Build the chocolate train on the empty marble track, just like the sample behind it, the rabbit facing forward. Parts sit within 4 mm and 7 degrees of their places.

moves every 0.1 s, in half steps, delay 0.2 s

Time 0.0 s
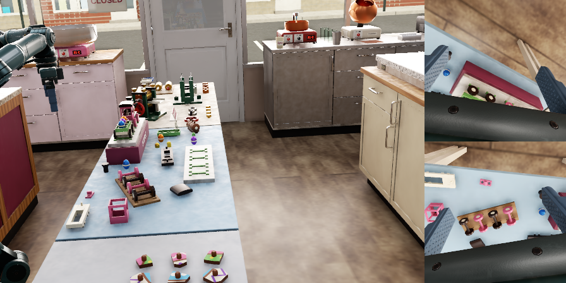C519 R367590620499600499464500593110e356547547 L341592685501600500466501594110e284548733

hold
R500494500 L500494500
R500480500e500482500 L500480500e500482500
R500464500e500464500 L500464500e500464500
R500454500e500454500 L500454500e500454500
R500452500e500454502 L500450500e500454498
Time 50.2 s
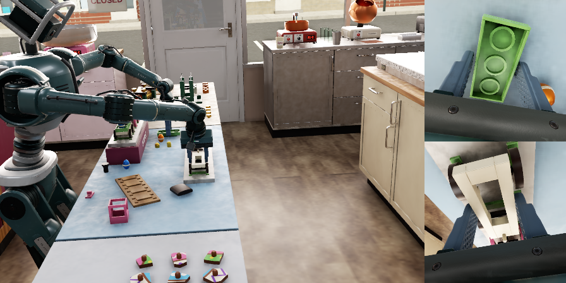C519 R479656651499593537400500497046e428583579 L443663767500600500500500400053e378573781

L500500500500500500496
hold
R500500500500500500511 L500500500500500500496
hold
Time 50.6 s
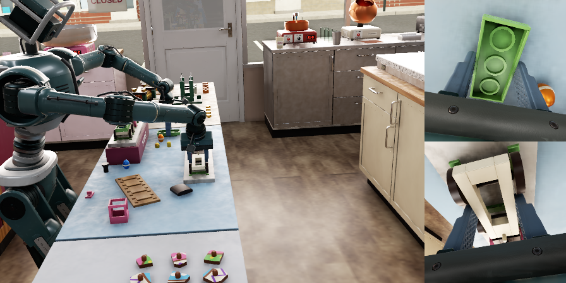C519 R479657651499593537400500497046e428584579 L443663767500600500500500400047e378573781

hold
hold
R500494500 L500496498
R500472500 L493472491500506500500
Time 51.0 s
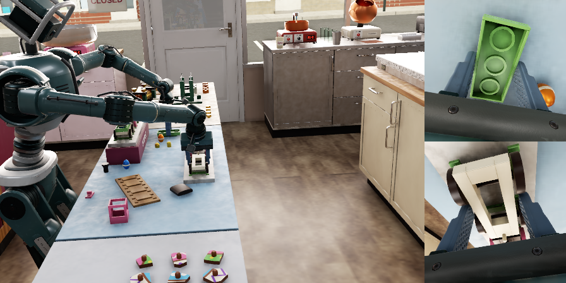C519 R479657651499593537400500497057e428584579 L443663767500600500500500400046e378573781

R498450500500498500500 L490446479500516500500
R494454499500488500500 L493436450498526500500
R490472497500478500496 L498444424498532500500
R475486492500464500500 L509454407500536500500
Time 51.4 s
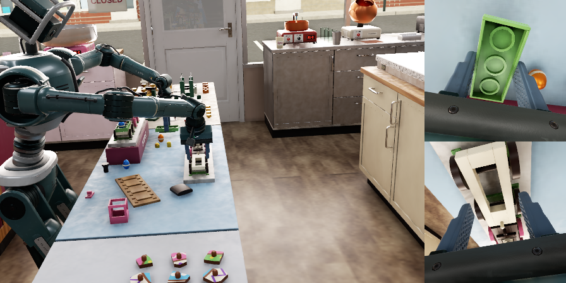C519 R478648650497593537400500491057e428580578 L441652759500600499486499401046e374572782

R461490488500450500496 L514464400500538502500
R440492484500436500496 L520472395500536500500
R426496479500428500500 L521478393500534500500
R417498474500426502496 L525482395500534500500
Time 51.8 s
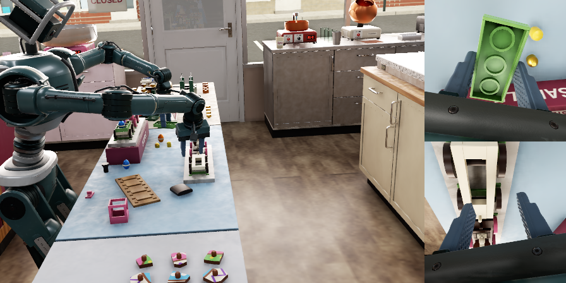C519 R470646648485593534409500459049e428579575 L444645740500600500462500407046e383568778

R413500473500426502500 L527486393498534500500e575482448
R411502471500426500496 L529490394498534500500
R408502469500426500500 L529490394500534500500
R406502469500426502496 L531492394500532500500
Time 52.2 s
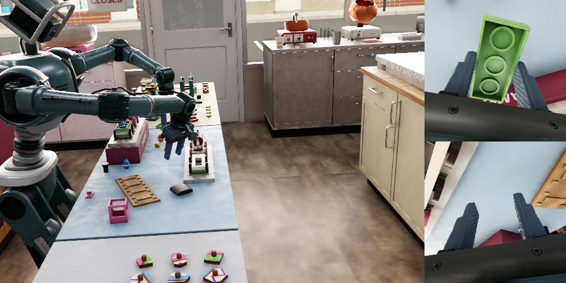C519 R449646641468593519450501413041e426579570 L450642714500600500437499422046e399565768

R406504467498426502500 L533494394498532500500
R408506467498426500496 L534496396498532498500
R408506467500426500500e497492492 L534498396500534498500
R408504469500426502496e500488498 L536498396500534500500
